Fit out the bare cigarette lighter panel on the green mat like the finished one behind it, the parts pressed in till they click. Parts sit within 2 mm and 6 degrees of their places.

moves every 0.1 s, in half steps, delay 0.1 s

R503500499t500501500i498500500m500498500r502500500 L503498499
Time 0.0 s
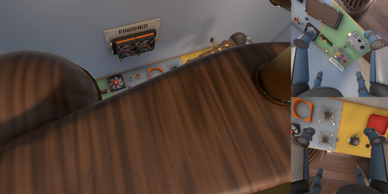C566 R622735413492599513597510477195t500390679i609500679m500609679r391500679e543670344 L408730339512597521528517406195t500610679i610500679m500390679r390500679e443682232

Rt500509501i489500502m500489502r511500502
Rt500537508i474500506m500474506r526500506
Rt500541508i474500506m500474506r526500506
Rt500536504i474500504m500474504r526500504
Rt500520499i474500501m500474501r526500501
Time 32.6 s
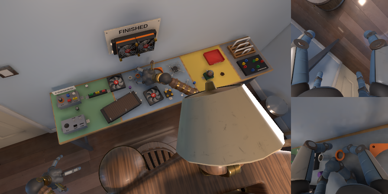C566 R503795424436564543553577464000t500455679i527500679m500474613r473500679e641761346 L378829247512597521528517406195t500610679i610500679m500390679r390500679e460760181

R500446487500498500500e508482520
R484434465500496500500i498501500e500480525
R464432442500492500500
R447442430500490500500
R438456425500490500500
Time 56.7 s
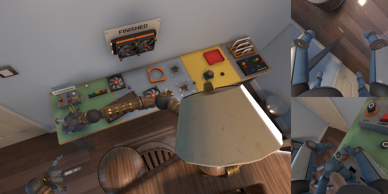C566 R387778320423564499564577501000t500455679i520500679m500474613r480500678e542738347 L378829247512597521528517406195t500610679i610500679m500390679r390500679e460760180

R503518499
R503514499
R503508497
hold
hold
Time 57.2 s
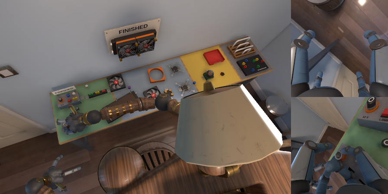C566 R387782320423564499564577501000t500455679i520500679m500474613r480500678e542740346 L378829247512597521528517406195t500610679i610500679m500390679r390500679e460760180

Ri499500500r500500502
Ri509500500r488500501
Ri511500500r489500500
Ri511500500r489500500
Ri505500500r495500499
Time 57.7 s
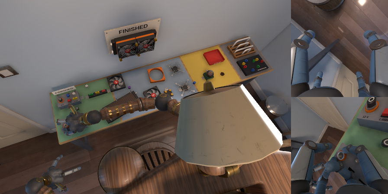C566 R387782320423564499564577501000t500455679i528500679m500474613r471500679e542740346 L378829247512597521528517406195t500610679i610500679m500390679r390500679e460760180

Ri501500500r499500500
Ri499500500r502500500
hold
Ri499500500
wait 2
R510480501e499488510
R520464504502498501500
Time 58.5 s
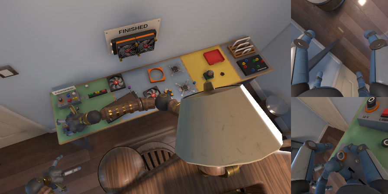C566 R387782320423564499564577501000t500455679i530500679m500474613r470500679e542740346 L378829247512597521528517406195t500610679i610500679m500390679r390500679e460760180

R545462517501496504500
R570466525500494506500
R584474540500492506500
R588484552497490508500
R585494562497488508500
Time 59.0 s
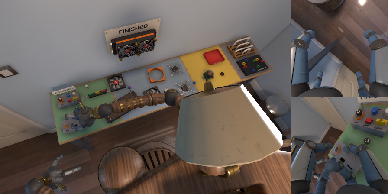C566 R403773327420560496560580505000t500455679i530500679m500474613r470500679e557742356 L378829247512597521528517406195t500610679i610500679m500390679r390500679e460760180

R579498568498488506500e587496548
R572504574499486502500e579480549
R567508579498486499500e571470547
R563510584499486497500e561464543
R560512587499486496500
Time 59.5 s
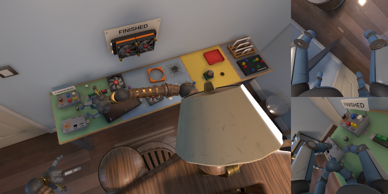C566 R423774347419557486556582511000t500455679i530500679m500474613r470500679e581742368 L378829247512597521528517406195t500610679i610500679m500390679r390500679e460760180

R553514589500486494500
R548516590501486490500
R544520590504488489500
R540522589504490489500
R534522583503490491500
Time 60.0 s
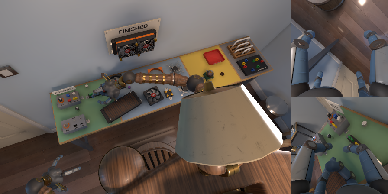C566 R436779371426563477560577519000t500455679i530500679m500474613r470500679e592732376 L378829247512597521528517406195t500610679i610500679m500390679r390500679e460761180

R525522571503492491500
R517522556503496492500
R511520544502498494500
R506520525502498494500
R500516513
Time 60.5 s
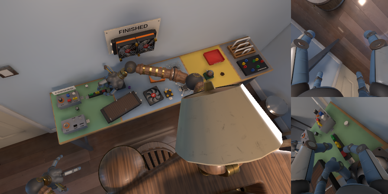C566 R441786388432569474564573524000t500455679i530500679m500474613r470500679e590729377 L378829247512597521528517406195t500610679i610500679m500390679r390500679e460761180

R501508504
hold
hold
R499508497
R497518497502500501500
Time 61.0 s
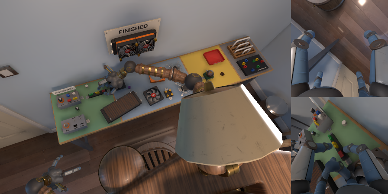C566 R441788389433569474565572524000t500455679i530500679m500474613r470500679e588729377 L378829247512597521528517406195t500610679i610500679m500390679r390500679e460760180

R496518494
R497510497
R499504497
hold
hold
